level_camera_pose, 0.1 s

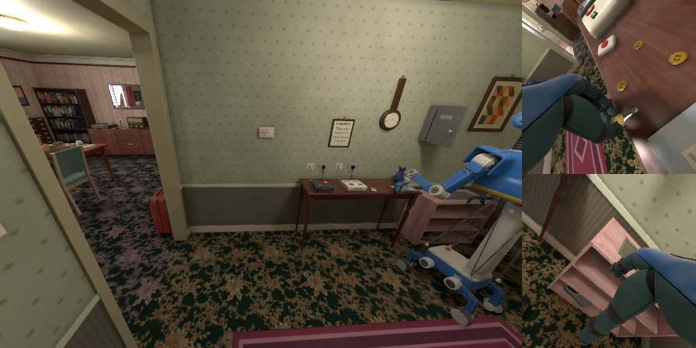R 2048 864 1388, 4 100 0, -3 0 100, 96, tips 15 -12 123, 21 106 124, 4 106 125. L 1397 822 1535, 4 100 -6, 99 -3 13, 13, tips 15 -33 124, 21 -61 125, 4 -61 125. Base. Camera 838, 1 40 92, 100 -3 0
R999716597504600500497500600096t500500500i500500500m500500500 L849706634504600494599497513013t500500500i500500500m500500500 B500500500

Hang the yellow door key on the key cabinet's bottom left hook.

L849706634504600494599497513030t500507500i500487500m500492500
